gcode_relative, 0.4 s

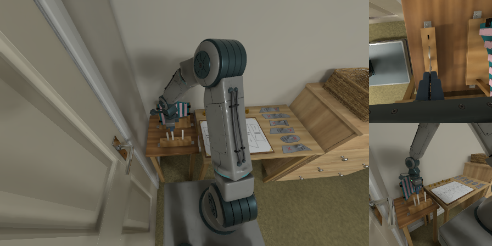R 479 182 138, 0 0 -100, 100 0 0, 2. Camera -1 144 783, 63 -5 -78, -8 -100 0

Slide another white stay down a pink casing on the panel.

G91 G1 X0.0 Y0.3 Z39.6 A0.0 B0.0 C0.0 S0.0
